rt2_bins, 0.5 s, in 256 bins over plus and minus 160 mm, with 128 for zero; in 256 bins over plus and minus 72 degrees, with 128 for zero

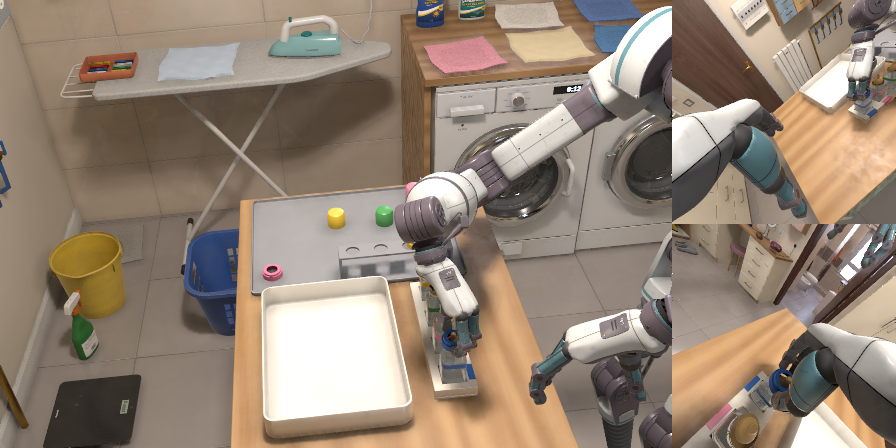R 614 -10 141, 1 0 -100, -1 100 0, 42, tips 21 27 153, 30 90 154, 6 89 154. L 599 354 352, 1 0 -100, -87 50 0, 119, tips 21 14 152, 30 -130 154, 6 -130 154. Base. Camera 1194 942 1268, -27 -75 -60, -92 38 -6

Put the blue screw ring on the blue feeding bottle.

0 128 129 115 128 128 128 196 128 128 128 128 128 128 128 128 128 128 128 128 128 128 128 0 128 128 128 128 128 128 128 128 128 128 128 128
